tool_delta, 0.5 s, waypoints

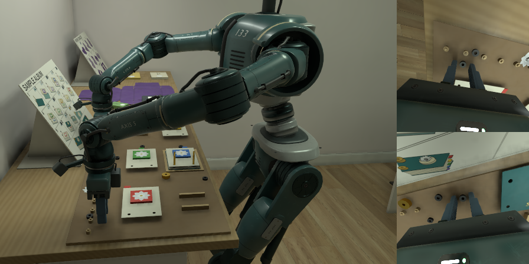R -314 504 1173, -1 100 0, -14 0 99, 28. L -210 496 728, -1 100 0, -15 0 99, 28. Base. Camera 527, 1 36 93, 100 -3 0

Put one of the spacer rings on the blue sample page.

R498499496500500500483 L500500500 B500500500
